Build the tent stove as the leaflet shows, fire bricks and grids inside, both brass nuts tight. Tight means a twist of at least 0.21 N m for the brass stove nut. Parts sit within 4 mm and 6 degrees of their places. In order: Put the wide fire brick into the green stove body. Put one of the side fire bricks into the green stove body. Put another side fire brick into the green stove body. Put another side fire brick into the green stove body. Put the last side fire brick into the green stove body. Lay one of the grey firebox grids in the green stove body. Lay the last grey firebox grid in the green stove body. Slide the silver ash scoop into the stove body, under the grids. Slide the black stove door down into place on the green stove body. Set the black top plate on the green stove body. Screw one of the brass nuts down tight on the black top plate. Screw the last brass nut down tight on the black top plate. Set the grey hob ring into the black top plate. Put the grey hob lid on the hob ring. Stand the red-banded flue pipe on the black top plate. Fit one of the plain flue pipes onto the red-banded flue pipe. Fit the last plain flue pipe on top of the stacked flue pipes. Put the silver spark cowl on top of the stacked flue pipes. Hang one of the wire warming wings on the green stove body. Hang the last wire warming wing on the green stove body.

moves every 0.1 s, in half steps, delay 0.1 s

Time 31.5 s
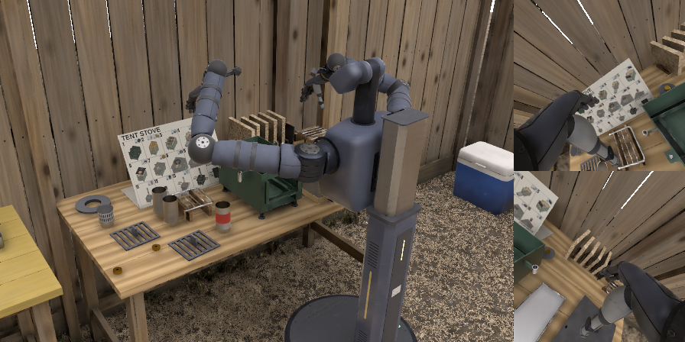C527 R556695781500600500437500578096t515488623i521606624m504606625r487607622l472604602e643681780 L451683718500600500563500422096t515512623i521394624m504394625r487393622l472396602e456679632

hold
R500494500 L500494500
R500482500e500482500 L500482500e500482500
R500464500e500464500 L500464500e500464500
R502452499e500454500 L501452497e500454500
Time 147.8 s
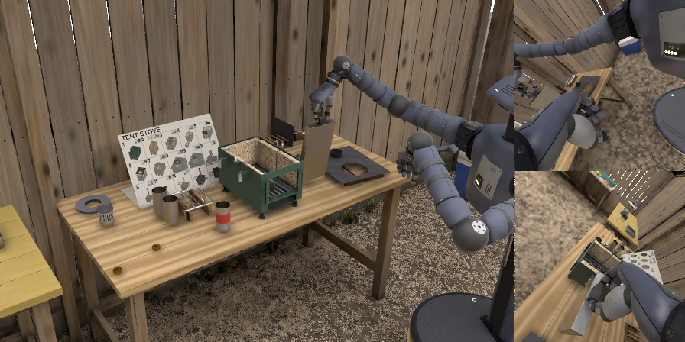C527 R564698742500600500418500442014t516528624i515568625m506545563r490543556l478542551e643694770 L628712646502600510485510402020t515471624i521436625m504436625r488435622l472433610e642705553

R570498409
R566498405
R558500402
R548500400
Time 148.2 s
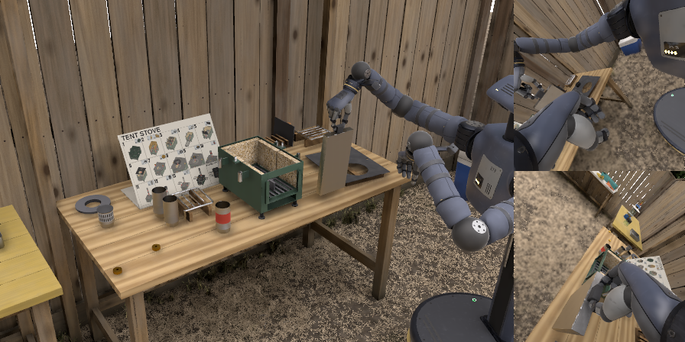C527 R578698722500600500418500443014t516528624i515568625m506545563r490543556l478542551e649696775 L628712646503600510485510402020t515471624i521436625m504436625r488435622l472433610e642705553

R518500398
R487500398e448488456
R451500406
R427498420
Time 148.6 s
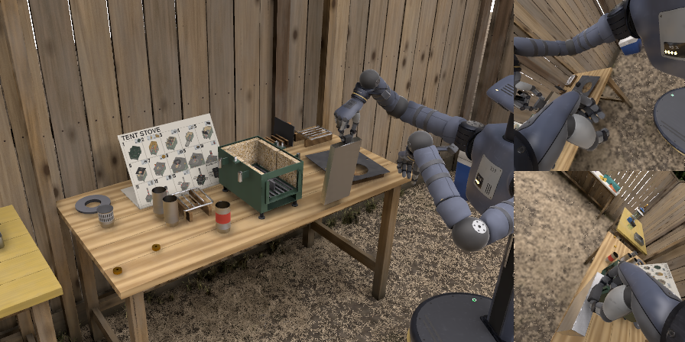C527 R580699701500600500418500442014t516528624i515568625m506545563r490543556l478542551e642695769 L628712646502600509485510402020t515471624i521436625m504436625r488435622l472433610e642705553

R416498429
R410498436
R406498441
R405498445
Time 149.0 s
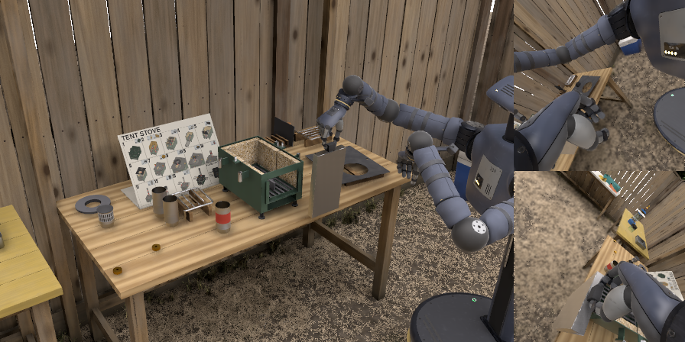C527 R561700685501600500418501442014t516528624i515568625m506545563r490543556l478542551e628692752 L628712646502600509485510402020t515471624i521436625m504436625r488435622l472433610e642705553

R409498457
R414498472e474478422
R428500497e485480441
R442498518e490484456
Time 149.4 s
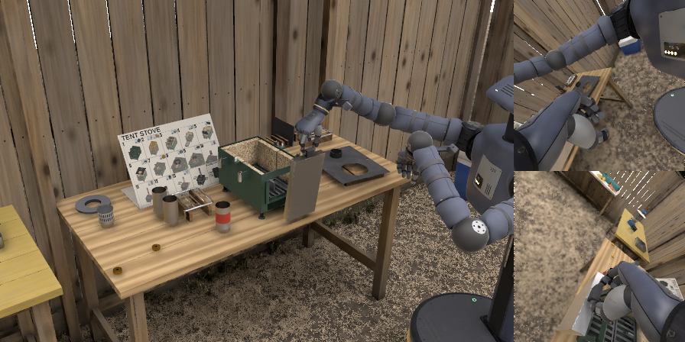C527 R542701677501600500418501442014t515528624i515568625m506545563r490543556l478542551e620689733 L628712646502600510485510402020t515471624i521436625m504436625r488435622l472433610e642705553

R456498534e496490473
R470500534e499492485
R484498523e501496493
Re501498497
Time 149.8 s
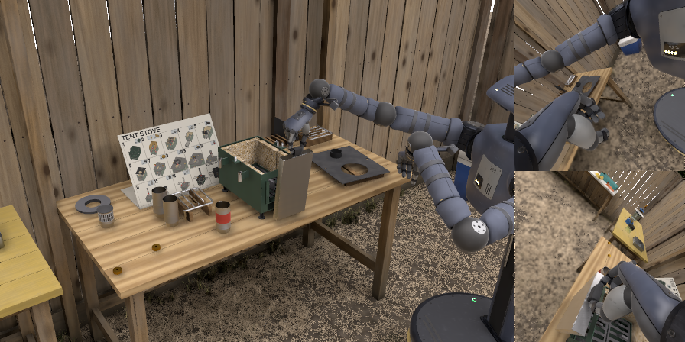C527 R533702683501600500418500443014t515528624i515568625m506545563r490543556l478542551e618686726 L628712646502600510485510402020t515471624i521436625m504436625r488435622l472433610e642705553

hold
hold
hold
hold
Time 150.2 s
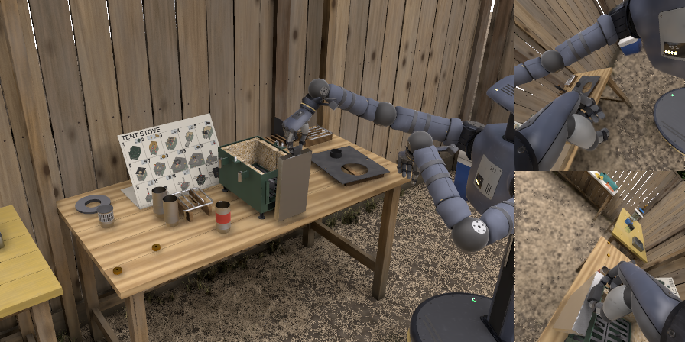C527 R533702683500600500418500442014t515528624i515568625m506545563r490543556l478542551e618686726 L628712646502600510485510402020t515471624i521436625m504436625r488435622l472433610e642705553

R501508502501498502500
R502520504
R506524499501498502500
R513518490502498504500
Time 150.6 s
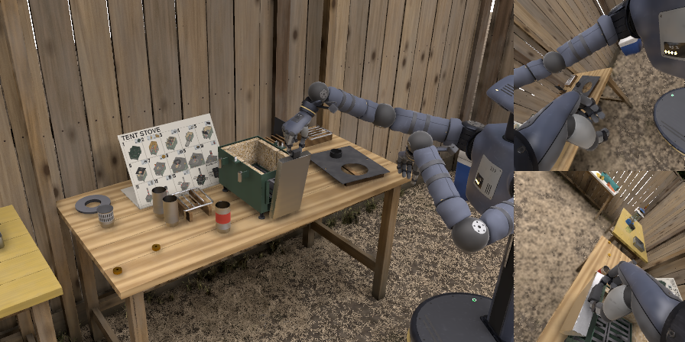C527 R533705684500600500419500442014t515528624i515568625m506545563r490543556l478542551e618688728 L628712646502600510485510402020t515471624i521436625m504436625r488435622l472433610e642705553

R525512468504498505500
R536508450507500506500t502535485e502506513
R542512438509500505500
R546516434510500506500
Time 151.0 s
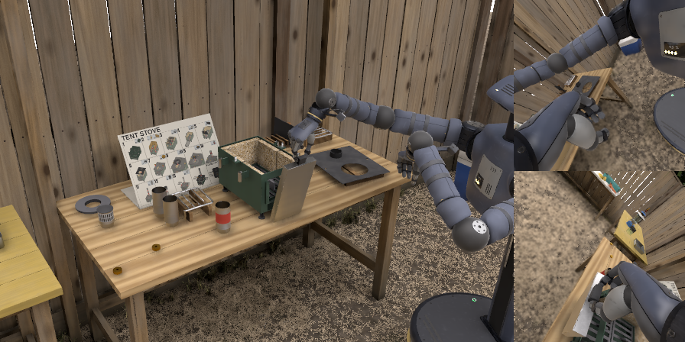C527 R538709676496600504419499441014t515528624i515568625m506545563r490543556l478542551e619691731 L629712646502600510485510402020t515471624i521436625m504436625r488435622l472433610e642705553

R553526426513500509500
R558536417516500510500
R558550417517500512500
R554564422517498512500e492512475
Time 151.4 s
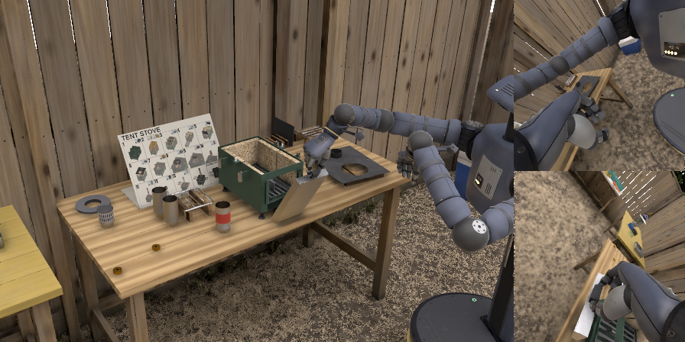C527 R550716660489598514419499441014t515528624i515568625m506545563r490543556l478542551e618694730 L628712646502600510485510402020t515471624i521436625m504436625r488435622l472433610e642705553

R548578433519498511500
R541588443519500513500
R534598455519502511500
R527604463519500511500
